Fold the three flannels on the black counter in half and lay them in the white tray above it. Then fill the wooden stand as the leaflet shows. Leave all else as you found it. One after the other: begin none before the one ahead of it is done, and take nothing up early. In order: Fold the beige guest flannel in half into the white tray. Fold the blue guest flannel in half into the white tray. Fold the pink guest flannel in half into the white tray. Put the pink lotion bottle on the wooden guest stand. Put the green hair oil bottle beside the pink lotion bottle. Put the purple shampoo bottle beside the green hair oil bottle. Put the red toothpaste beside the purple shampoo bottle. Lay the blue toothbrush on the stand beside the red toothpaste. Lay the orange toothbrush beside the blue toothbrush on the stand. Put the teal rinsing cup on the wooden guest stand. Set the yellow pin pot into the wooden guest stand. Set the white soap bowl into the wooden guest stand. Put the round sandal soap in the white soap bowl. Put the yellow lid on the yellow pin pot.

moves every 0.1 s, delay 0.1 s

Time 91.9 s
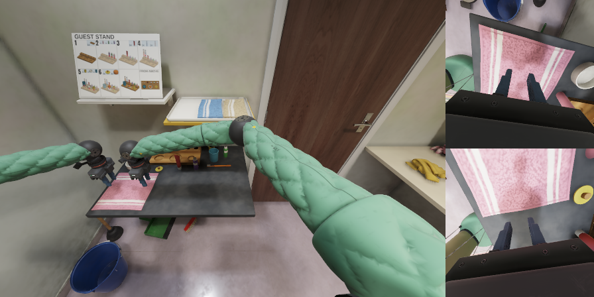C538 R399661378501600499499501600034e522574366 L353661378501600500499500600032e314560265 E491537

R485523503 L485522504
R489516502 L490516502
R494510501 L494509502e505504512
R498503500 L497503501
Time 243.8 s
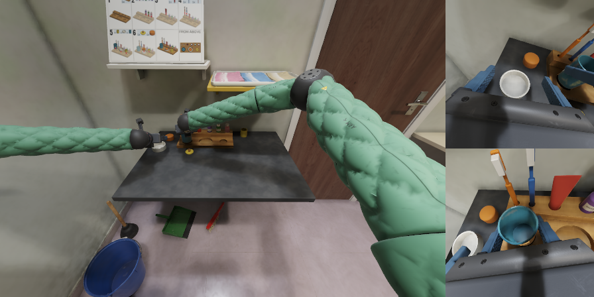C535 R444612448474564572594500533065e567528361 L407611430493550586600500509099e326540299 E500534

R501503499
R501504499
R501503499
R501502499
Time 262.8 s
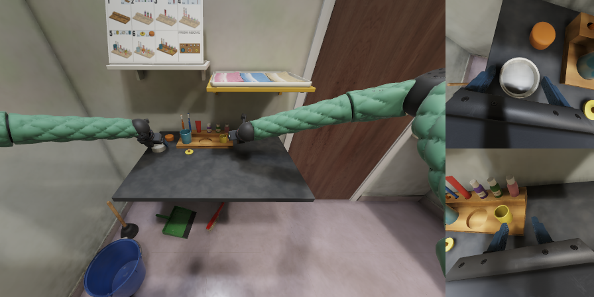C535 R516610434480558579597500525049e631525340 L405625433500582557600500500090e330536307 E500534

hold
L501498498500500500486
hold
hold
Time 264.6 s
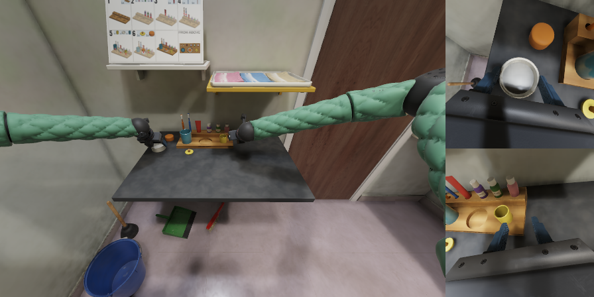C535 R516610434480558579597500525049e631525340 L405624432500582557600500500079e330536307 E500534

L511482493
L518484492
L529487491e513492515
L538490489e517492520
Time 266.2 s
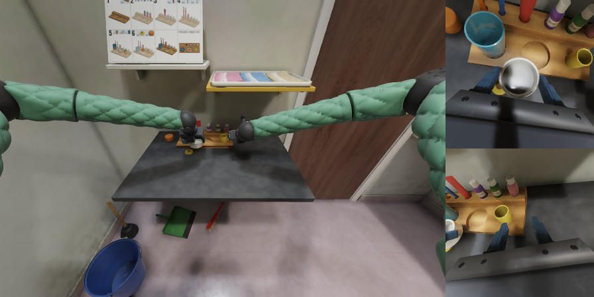C535 R516610434480558579597500525049e631525339 L464615430503582557600500495079e359526334 E500534

L520500528
L516500526
L511502522
L506503517
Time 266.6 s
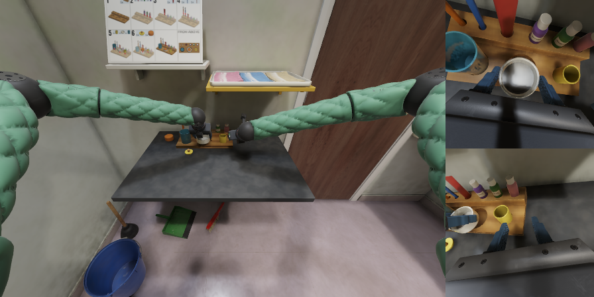C535 R516610434480558579597500525049e631525339 L472615441503582557600500495079e370527341 E500534

L502504512
L501504507
L501503502
L500501500e507504505
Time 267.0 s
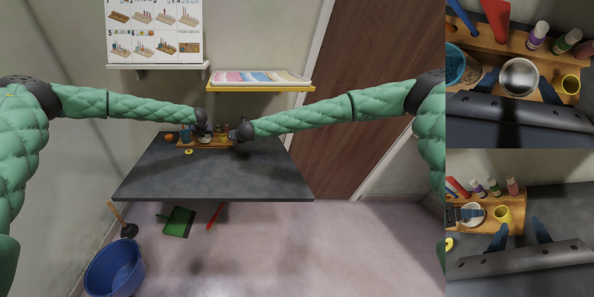C535 R516610433480558579597500525049e631525339 L473618446503582557600500495079e374530344 E500534

L500500499
hold
hold
hold
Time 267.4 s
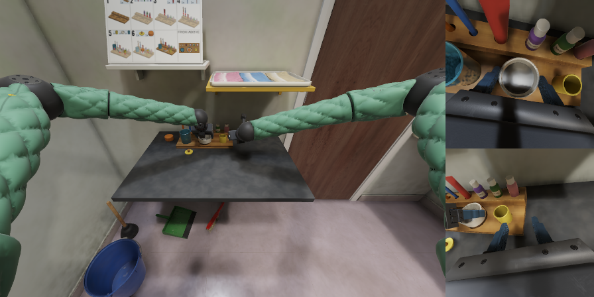C535 R516610434480558579597500525049e631525339 L473619446503582557600500495079e374530345 E500534

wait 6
L499499498
L499501498
L499504499
L500505499
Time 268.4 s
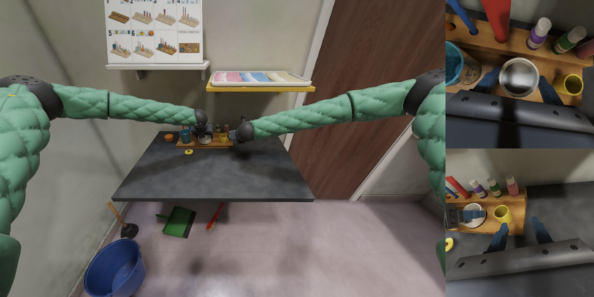C535 R516610434480558579597500525049e631525339 L473620446503582557600500495079e374530344 E500534

L500505499
L500503499
L500503499
L500502499
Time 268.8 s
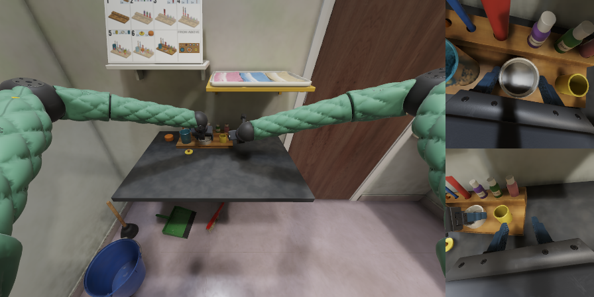C535 R516610433480558579597500525049e631525339 L473622446503582557600500495079e374531345 E500534

L500501498
hold
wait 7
L500498499500500500515
hold
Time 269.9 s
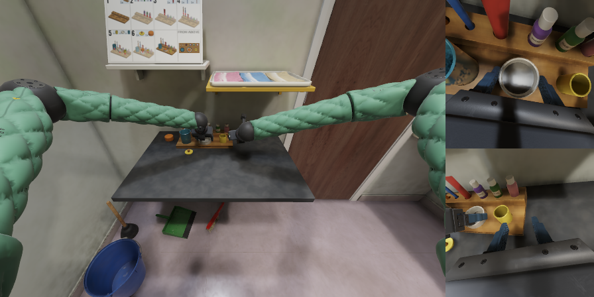C535 R516610433480558579597500525049e631525339 L473623446503582557600500495079e374532345 E500534

hold
L500498499
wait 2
L500498499
L500496498
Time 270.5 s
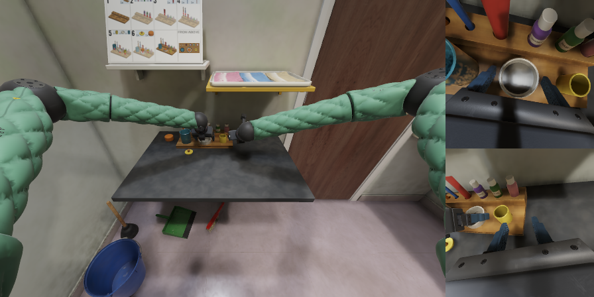C535 R516610434480558579597500525049e631525339 L473623446503582557600500495094e374532345 E500534

L500492496
L500487494
L499482491500500500496
L497479489
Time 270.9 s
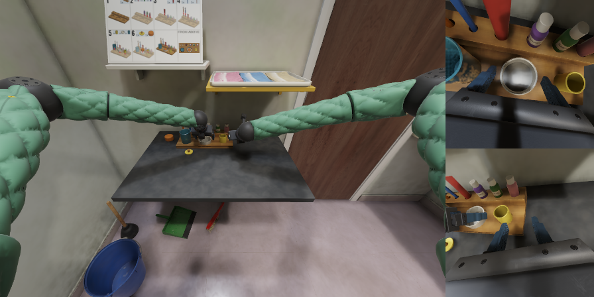C535 R516610433480558579597500525049e631525339 L473619445503582557600500495094e373531344 E500534

L493476487500499500492e495489494
L489473484
L484470482499499500497
L479472483498499500500
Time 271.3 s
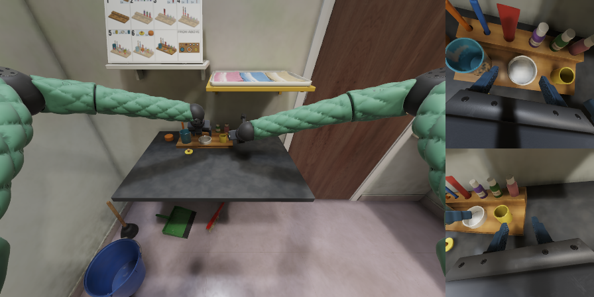C535 R516610434480558579597500525049e631525339 L469609439503582557600500495083e369525340 E500534

L470477488498498500496
L461485494497498500500
L454491499497498500500e479501484
L449494502497498500500
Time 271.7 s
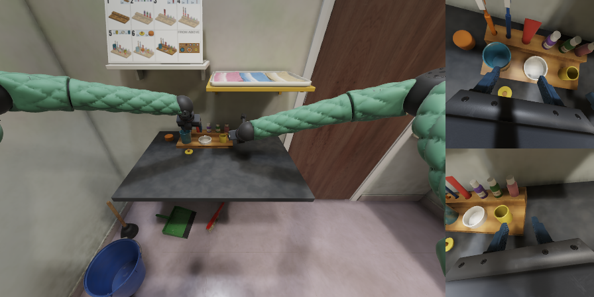C535 R516610434480558579597500525049e631525340 L456601435501584554600500498079e359521332 E500534

L450496505497499500496
L451499509497499500500
L455502511497499501500e489510493
L457504514497499501500e493509496
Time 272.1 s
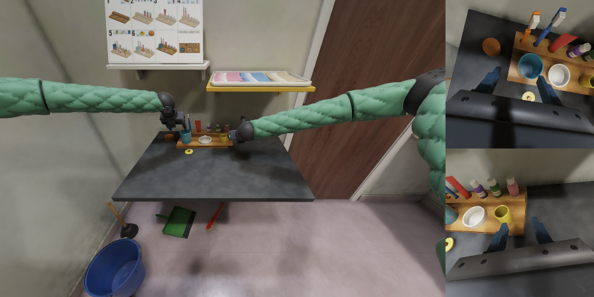C535 R516610434480558579597500525049e631525340 L435601439501586551600499500075e348523323 E500534

L461505515497500500500e496510500
L467508516497500500500
L474512517497500501500
L482517518497500501500
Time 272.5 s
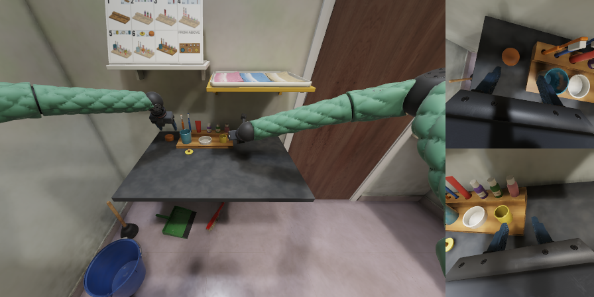C535 R516610434480558579597500525049e631525340 L419605446500589547600500500075e344526320 E500534

L490518518498500500500
L493518517498500500500
L495515515
L497510510499500500500
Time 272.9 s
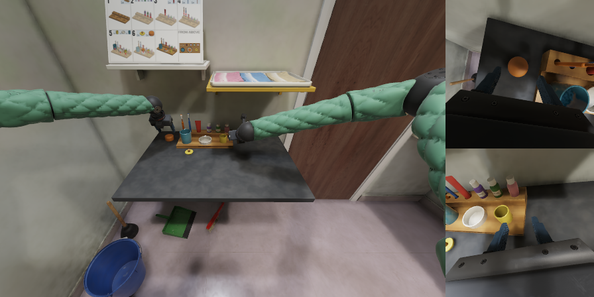C535 R516610434480558579597500525049e631525339 L414613453500590543600500500075e347531324 E500534

L498505506
Le510503510
hold
hold
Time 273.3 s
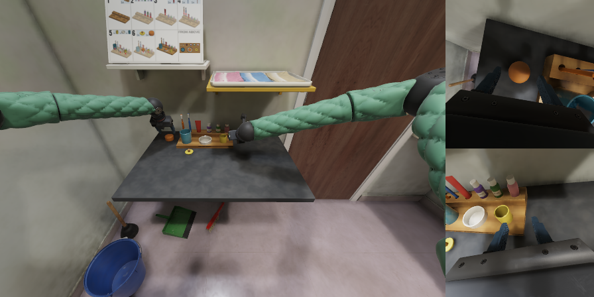C535 R516610434480558579597500525049e631525339 L414616456501591542600500500075e349533327 E500534

hold
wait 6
L500500500500500500497
L500503501
L501507501
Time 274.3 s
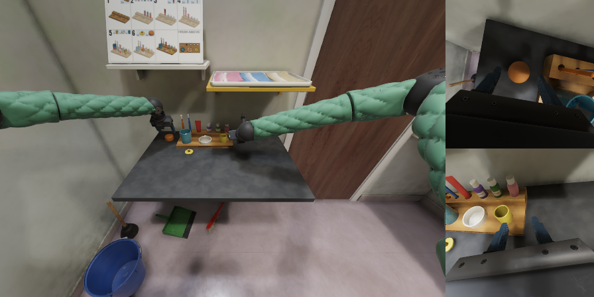C535 R516610434480558579597500525049e631525339 L413616456501591542600500500075e349533327 E500534

L502510502
L501511503
L501510503500500500496
L501507502
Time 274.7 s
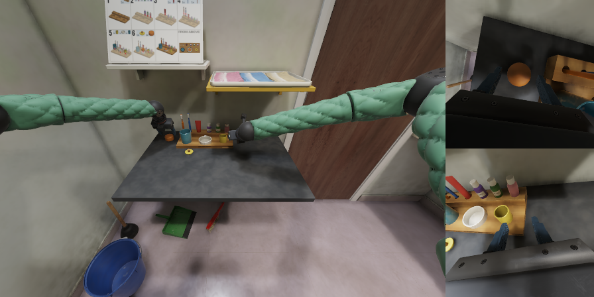C535 R516610434480558579597500525049e631525339 L413620457500591542600500500072e350535328 E500534

L501505501
L501502501
L501501500
hold
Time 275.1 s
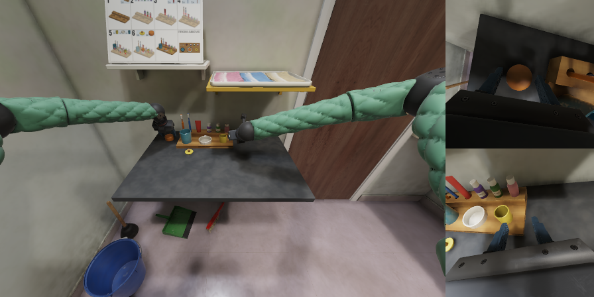C535 R516610434480558579597500525049e631525339 L414624458501591542600499500068e351537330 E500534

hold
L500498499
hold
L501498499500500501491
L501498499
hold
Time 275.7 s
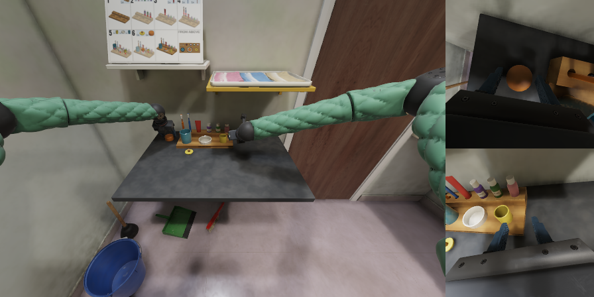C535 R516610434480558579597500525049e631525339 L414624458500591542600500500068e351537330 E500534

hold
L501498499501500500487
hold
L500498499500500500500
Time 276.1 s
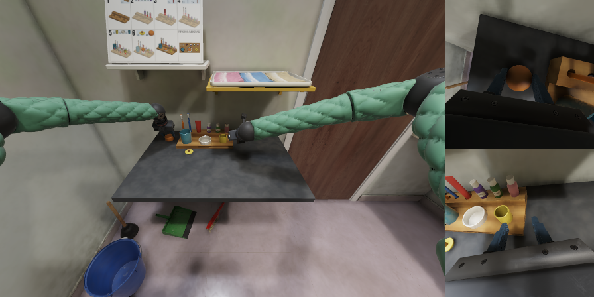C535 R516610434480558579597500525049e631525339 L414624459500591542600500500051e351537330 E500534

hold
L501498499500500500493
hold
L501498499500500500504
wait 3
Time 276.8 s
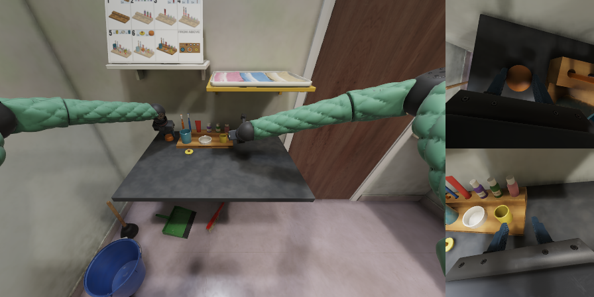C535 R516610434480558579597500525049e631525339 L413624459500591542600500500051e351537330 E500534

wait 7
L501497498
L501495498
L501492497
L501490494e504498503
L503488487
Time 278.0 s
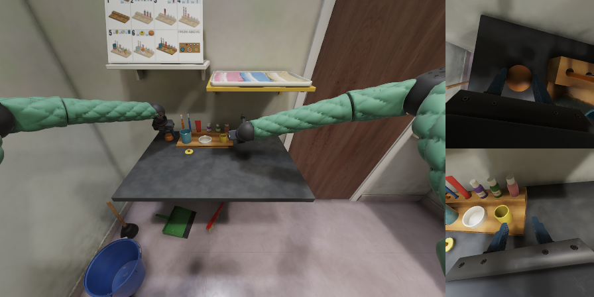C535 R516610433480558579597500525049e631525339 L414622458500591542600500500051e351536329 E500534

L504488479
L505488472
L507488468e492496491
L511489466e493493491
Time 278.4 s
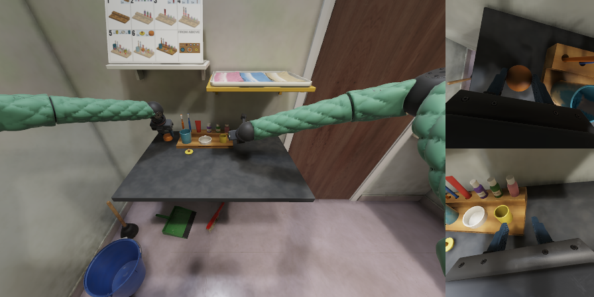C535 R516610434480558579597500525049e631525339 L415618449500591542600500500051e347533325 E500534

L516489468
L523491469
L528493472
L533495473
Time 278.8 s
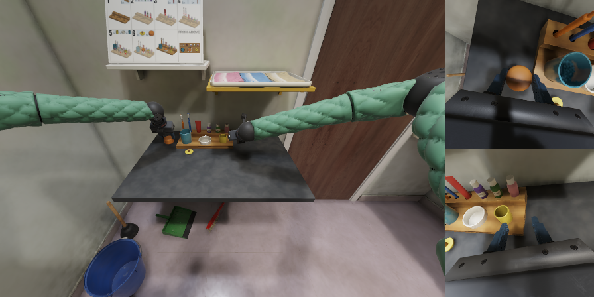C535 R516610434480558579597500525049e631525340 L422615436500591542600500500051e343530320 E500534

L535495475e511495510
L538495480e517493515
L540495487500501500500e522495520
L543496494500503500500e526498524
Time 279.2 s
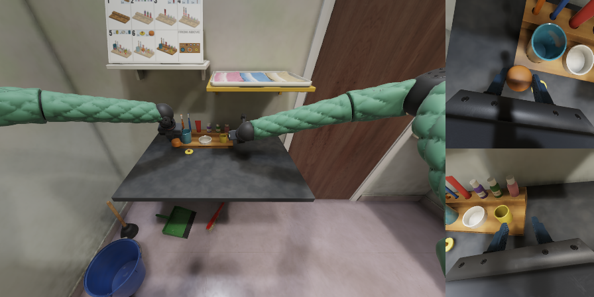C535 R516610434480558579597500525049e631525340 L437613427500591542600500500051e345527322 E500534

L545496499500503500500e530499527
L545496503500502500500e532501528
L542496506500502500500e533501527
L536497512e533502526
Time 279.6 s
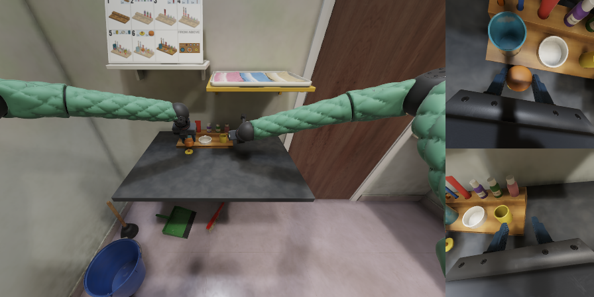C535 R516610434480558579597500525049e631525339 L455613427501591542600500496051e355524330 E500534

L532496518e533504525
L527496523e533506524
L524497524e532507522
L518498522e527509519
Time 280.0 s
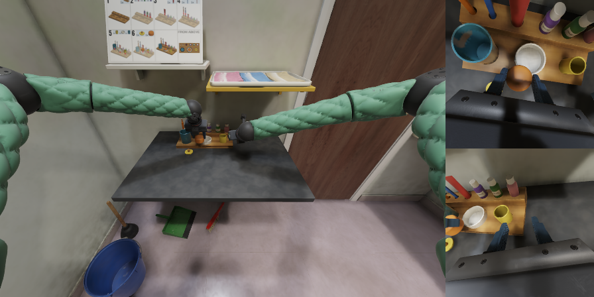C535 R516610434480558579597500525049e631525339 L468612436502591542600500495051e368524339 E500534

L512500519501501500500e521510515
L506501516e516510512
L503501513e515510511
L501500510
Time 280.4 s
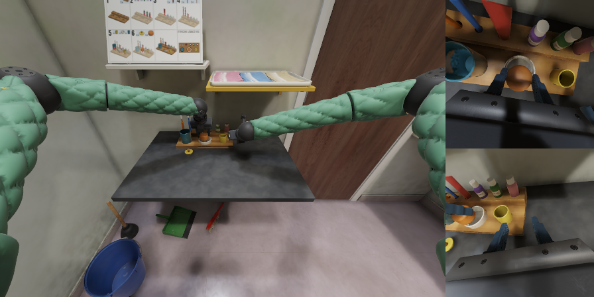C535 R516610433480558579597500525049e631525339 L472613444502591542600500494051e375525344 E500534

L501500506
hold
hold
hold
hold
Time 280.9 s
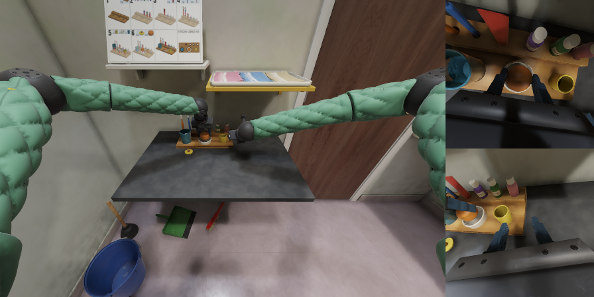C535 R516610433480558579597500525049e631525339 L473613446502591542600500494051e377526345 E500534

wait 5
L500500499
L499502499
L499505499
L500507499
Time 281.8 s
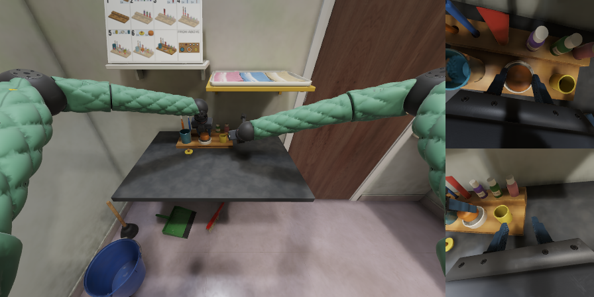C535 R516610433480558579597500525049e631525339 L472615446502591542600500494051e377527345 E500534

L500508499
L500507499
L500505499
L500503499
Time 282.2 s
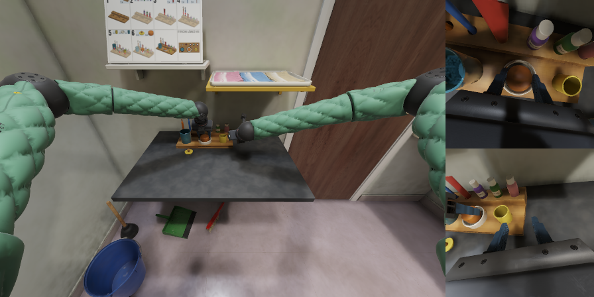C535 R516610433480558579597500525049e631525339 L473618446502591542600500494051e377529346 E500534

L500501499
L500501499
hold
hold
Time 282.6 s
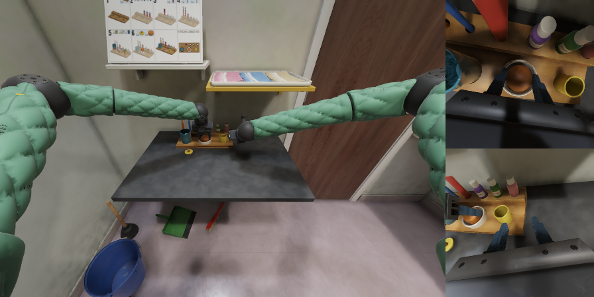C535 R516610433480558579597500525049e631525339 L473620446502591542600500494051e377530346 E500534

hold
L500498499500500500510
L499498499500500500503
L500498499500500500506
hold
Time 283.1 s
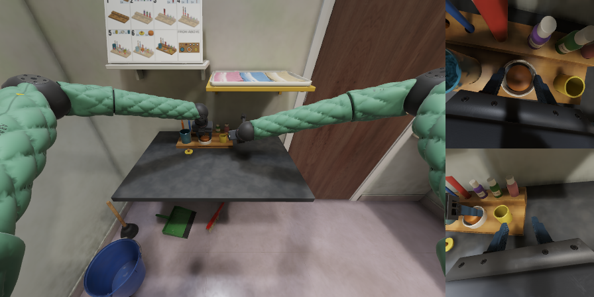C535 R516610433480558579597500525049e631525339 L472620446502591542600500494056e377530346 E500534

hold
hold
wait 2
R501498498 L499496498
R502498498 L499494498
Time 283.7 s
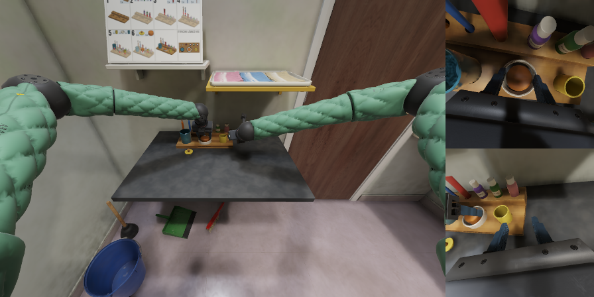C535 R516610433480558579597500525049e631525339 L473620446502591542600500494058e378530346 E500534

R504498498 L500490497
R507498497500499500500 L500488494501500500493e503498501
R513499495501499500500 L497487488502500500500e498496498
R519499492501498500500 L494488481504501499488e489496493
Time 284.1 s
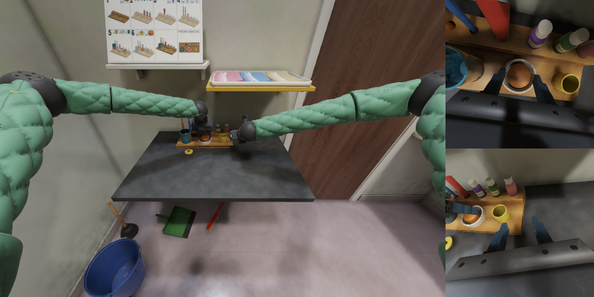C535 R518610433479557579597500525049e632525338 L472616445502590543600500494055e377528345 E500534

R524499489501497500500 L490490474507502499500
R529498489501496501500 L487493469508503499495
R529498489501496501500 L482498466508503500500
R526499489501496500500e521505484 L479501468508502499495
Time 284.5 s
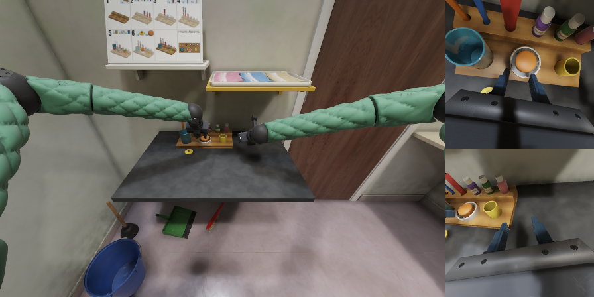C535 R529610429475556579596501530049e642526331 L468613434505586552600500491041e367525339 E500534

R522499491502497500500e516504487 L476504472508502499500
R520499492502497501500e516506487 L474507473508502499500
R519498492501497501500e517507486 L474508474507502499500
R518498492501497500500e514507488 L476506476507502499500
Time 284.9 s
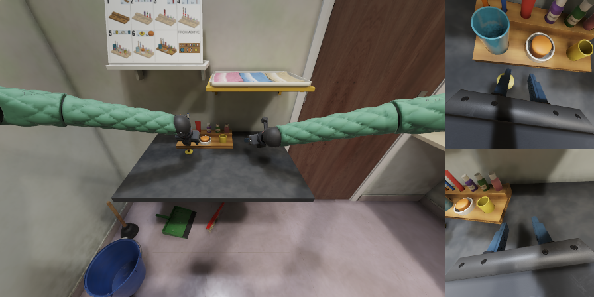C535 R538610426471554579594501534049e652528323 L458615423507579561599500488036e353528329 E500534

R514498493501498500500e509505492 L482504481505502499500
R509499496501499500500 L488503487503501500497
R504499498 L495501494502501500500
L498500498501500500497
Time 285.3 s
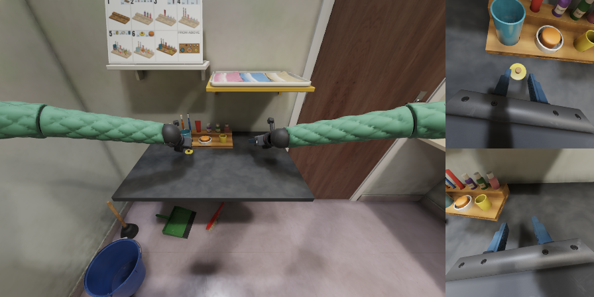C535 R544610424469553579593500536049e658529318 L451617416509575566599500486035e343532322 E500534

L500499499500500500500
hold
hold
L500498499
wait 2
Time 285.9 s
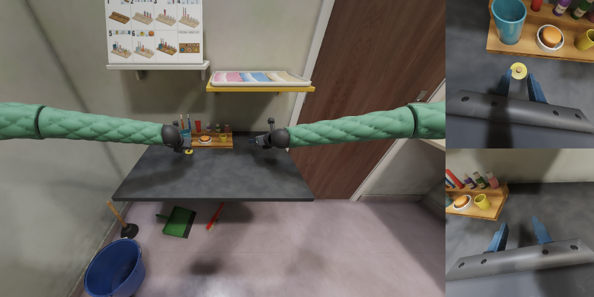C535 R544610424469553579593500536049e658529317 L451617416509574566599500486033e342532321 E500534

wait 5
L500501501
L500503503500500500497
L501506506
L501509508
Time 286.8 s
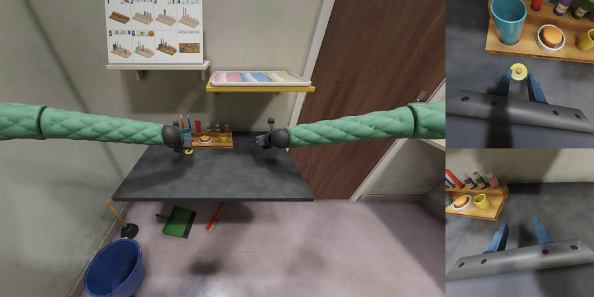C535 R544610424469553579593500536049e658529318 L451619417509574566599500486030e343533321 E500534

L501510509
L501509509500500500497
L501507507
L501506505
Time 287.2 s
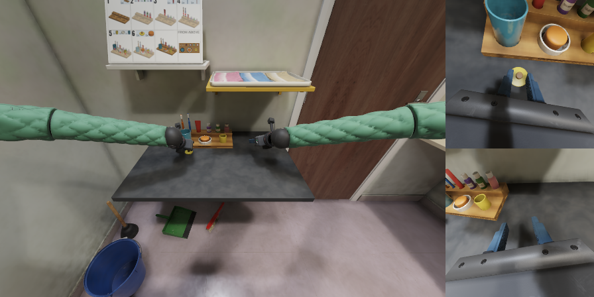C535 R544610424469553579593500536049e658529317 L451623421509575566599500486027e345535324 E500534

L500503503
L500500501
L500499500
hold
hold
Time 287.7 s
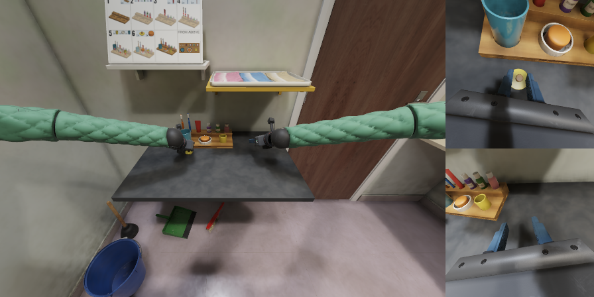C535 R544610424469553579593500536049e658529317 L452625423509575566599500486027e346536325 E500534

hold
L500498499500500500492
hold
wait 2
L500499499500500500481
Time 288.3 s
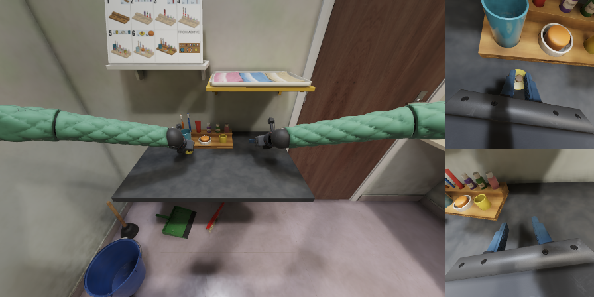C535 R544610424469553579593500536049e658529317 L452625423509575566599500486019e346536325 E500534

hold
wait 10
L500497499
L501493499
L502488499e504494503
